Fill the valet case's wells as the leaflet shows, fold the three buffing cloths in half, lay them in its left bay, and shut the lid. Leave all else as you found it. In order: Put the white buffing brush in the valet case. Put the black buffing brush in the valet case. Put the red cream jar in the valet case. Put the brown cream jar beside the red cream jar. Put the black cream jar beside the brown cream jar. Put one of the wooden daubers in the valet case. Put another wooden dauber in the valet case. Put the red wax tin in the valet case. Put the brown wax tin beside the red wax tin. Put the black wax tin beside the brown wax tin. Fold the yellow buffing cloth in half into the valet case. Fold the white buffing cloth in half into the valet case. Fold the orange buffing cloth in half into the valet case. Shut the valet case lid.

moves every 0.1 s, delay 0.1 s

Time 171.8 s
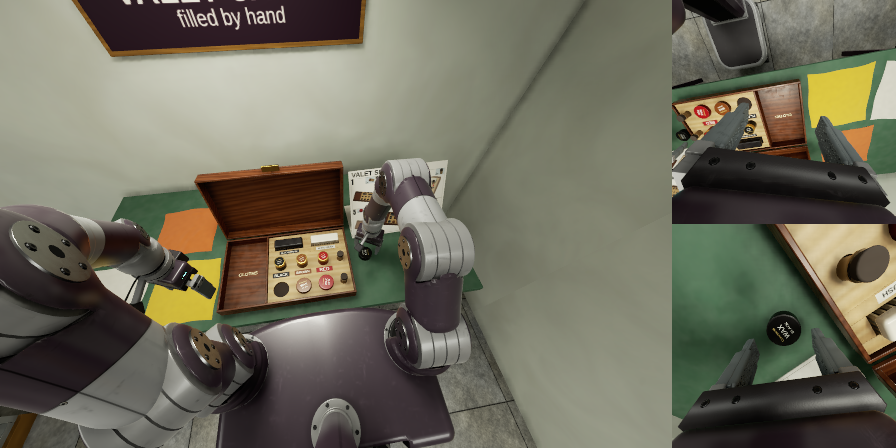C555 R532702363500600500407500537074e535580336 L411638299500600500402500521094e444532262 E492555

R501512498
R501515499
R500516499
R500515499
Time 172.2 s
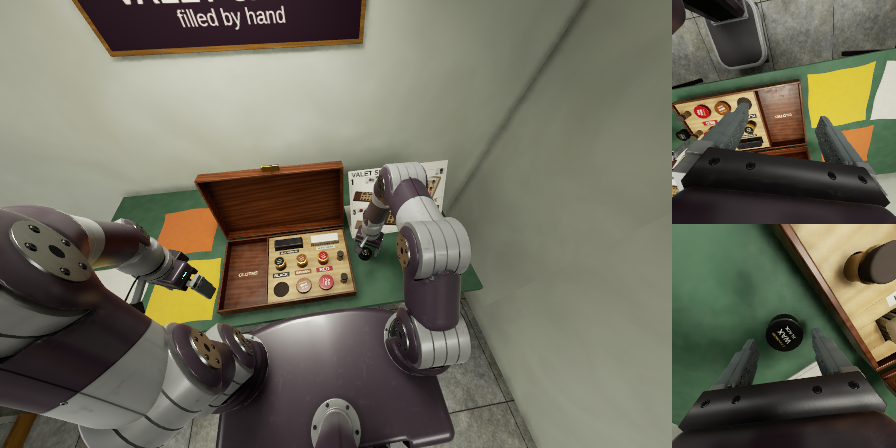C555 R532707362500600500407500538074e535585337 L411638299500600500402500521094e444532262 E492555

R500513499
R500509499500499500500
R500504500
hold
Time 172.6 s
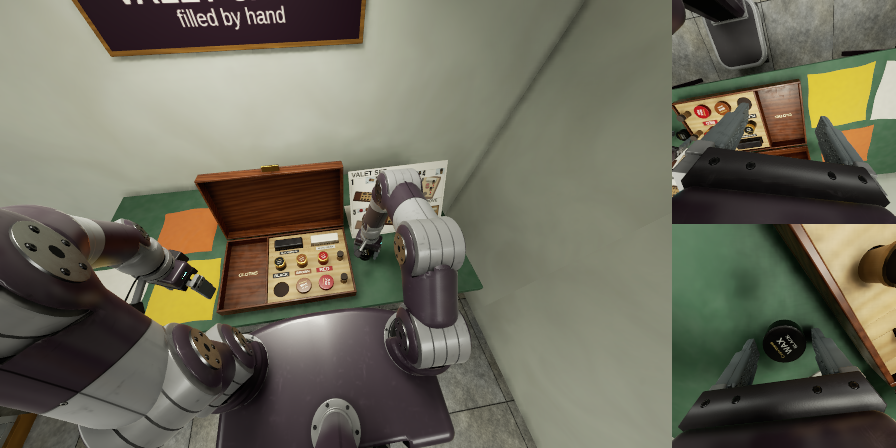C555 R532713362500600500407500537074e535590339 L411638299500600500402500521094e444532262 E492555

hold
R500499499501500500495
hold
R501499499500500500495
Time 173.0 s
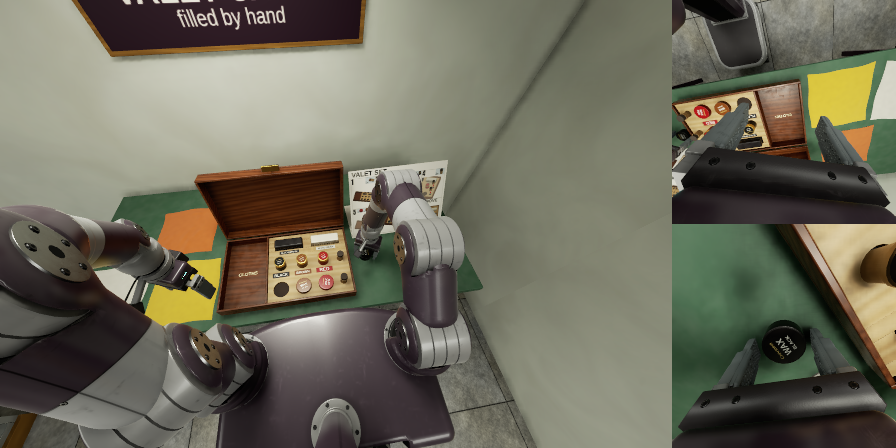C555 R532714362500600500407500537069e535590339 L411638299500600500402500521094e444532262 E492555

R501499499
R500499499500500500495
hold
R500499499500500500495
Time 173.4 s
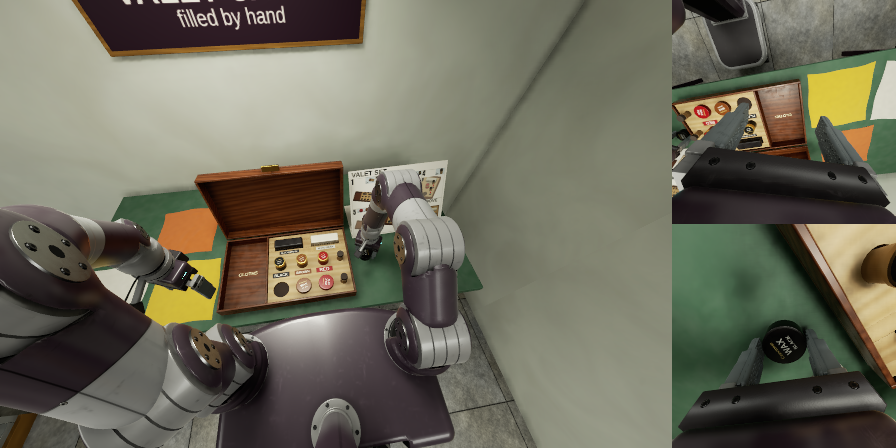C555 R532714362500600500407500537059e535590339 L411638299500600500402500521094e444532262 E492555

hold
R501499499500500500495
hold
R500499499500500500495
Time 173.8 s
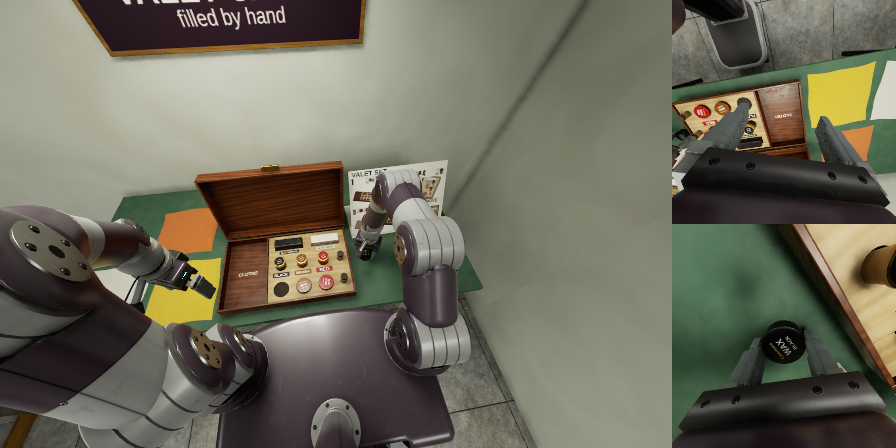C555 R532713362500600500407500537055e535590339 L411638299500600500402500521094e444532262 E492555

hold
R500499499500500500504
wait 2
R501493500
R501486500
R500478499
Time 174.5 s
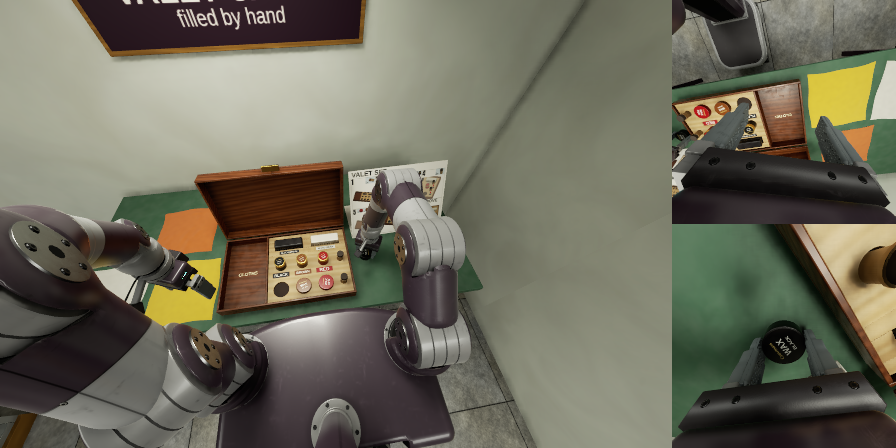C555 R532712362500600500407500537055e535589338 L411638299500600500402500521094e444532262 E492555

R500471499
R500463499
R500458498
R495460496
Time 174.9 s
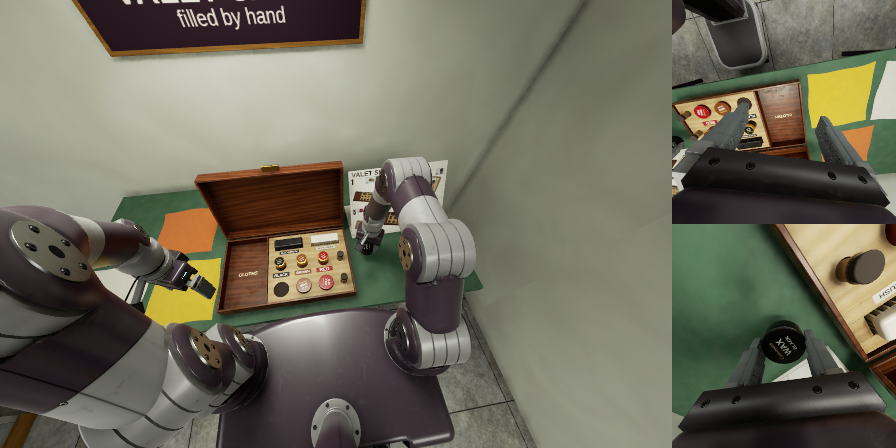C555 R532701362500600500407500537055e535579335 L411638299500600500402500521094e444532262 E492555

R488467493
R479478489
R470486485
R464494481500500501500
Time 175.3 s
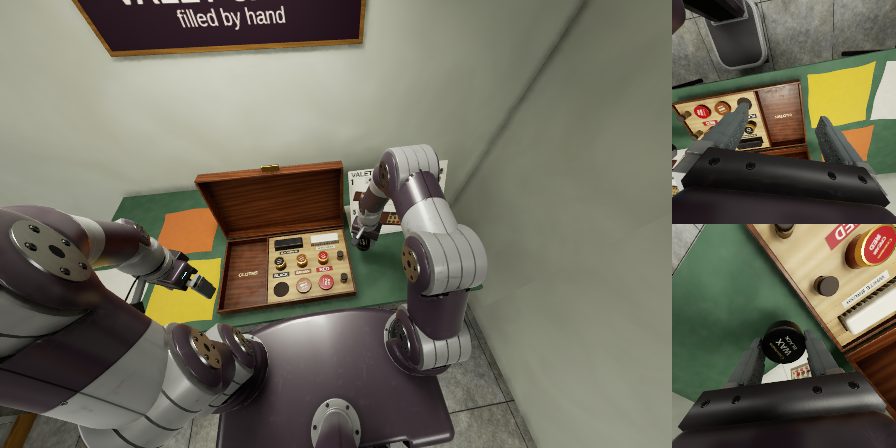C555 R527687360500600500407500537055e532567329 L411638299500600500402500521094e444532262 E492555

R460498479
R459499479
R459499479
R459500478
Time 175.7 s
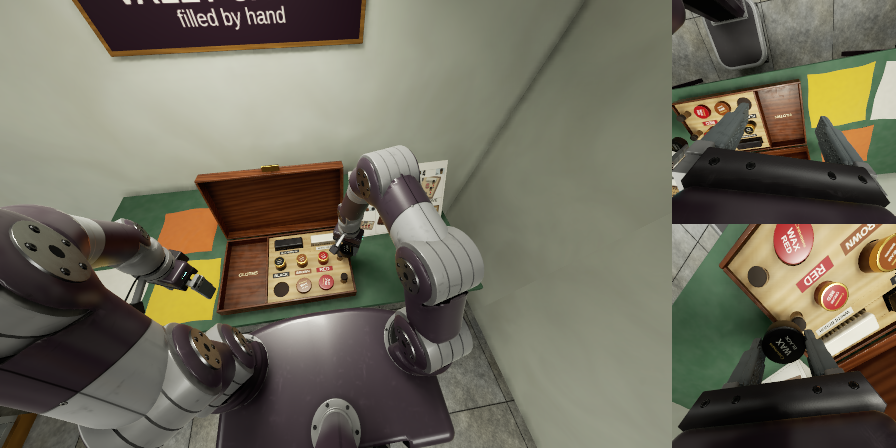C555 R509686351500600501407500537055e522565323 L411638299500600500402500521094e444532262 E492555

R459500478
R459500478
R458500479
R458500479499501501500
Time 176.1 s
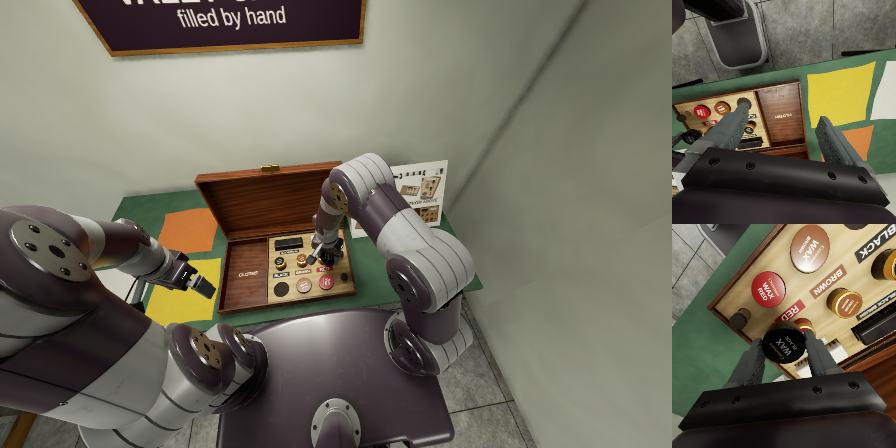C555 R492686343501600501407500537055e511565318 L411638299500600500402500521094e444532262 E492555

R459499479
R459499479
R459499479
R459500478
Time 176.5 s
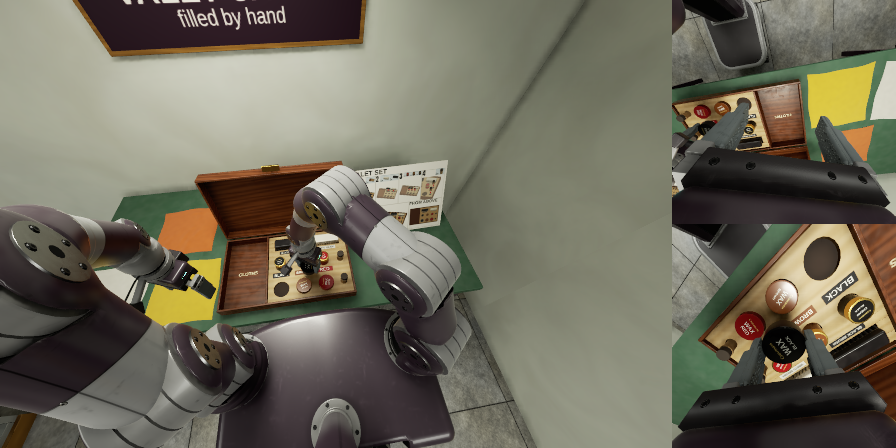C555 R474686334501600500407501538055e500567312 L411638299500600500402500521094e444532262 E492555

R459500479
R460501479
R462503481
R471512485
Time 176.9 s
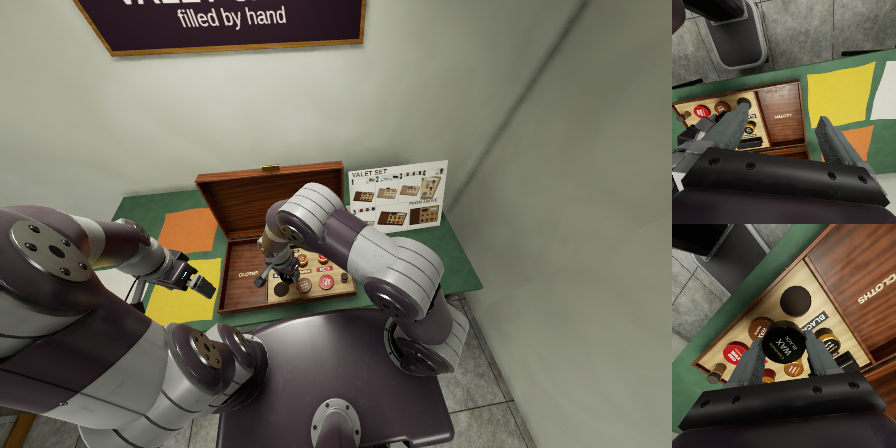C555 R460686327501600501407501538055e491570305 L411638299500600500402500521094e445532262 E492555

R480521490
R490527494
R496528498
R500524500
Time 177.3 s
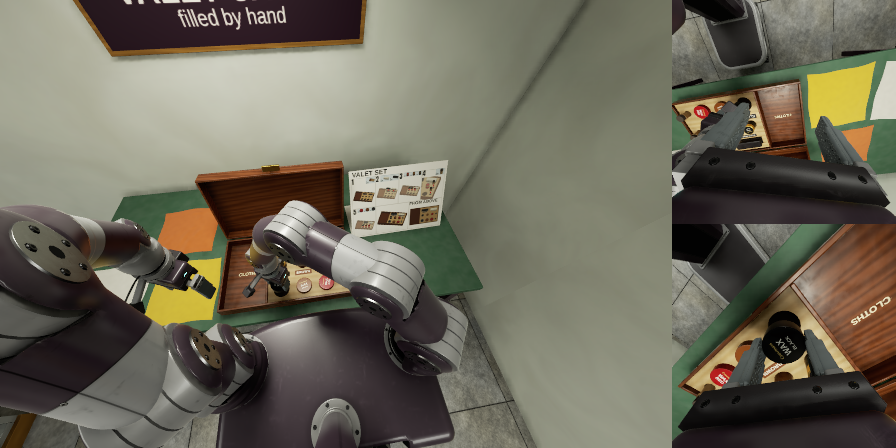C555 R450695322501600500407501538055e484578303 L411638299500600500402500521094e445532262 E492555

R501517500500500501500
R501508499
R501502499
hold
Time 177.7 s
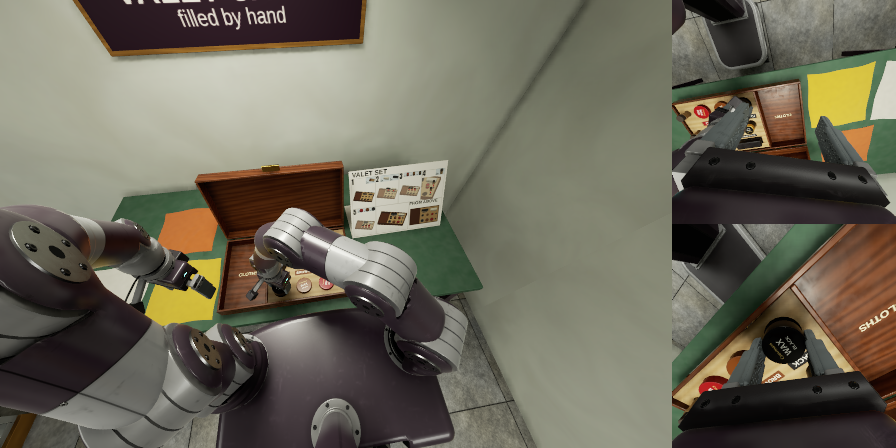C555 R450701322500600500407500538055e482584304 L411638299500600500402500521094e445532262 E492555

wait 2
R501500499
R501501498
R500502498
R500503499
